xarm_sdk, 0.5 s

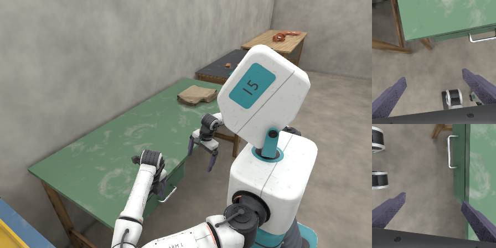R 418 -130 901, 19 1 -98, 97 -15 19, 128. L 413 242 941, 17 1 -99, 2 -100 -1, 128. Base. Camera -64 632 1681, 51 -69 -52, -81 -58 -2
right.set_servo_cartesian([417.5, -130.0, 900.9, 169.0, -2.3, 81.5])
right.set_gripper_position(850)
left.set_servo_cartesian([412.5, 242.2, 941.0, -179.6, -9.6, 1.2])
left.set_gripper_position(850)
base.move(0.0, 0.0, 0.0)

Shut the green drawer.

right.set_servo_cartesian([407.8, -167.6, 912.2, 170.2, -2.6, 78.7])
left.set_servo_cartesian([412.6, 242.1, 941.2, -179.6, -9.7, 1.2])
base.move(0.1, 0.0, 0.0)
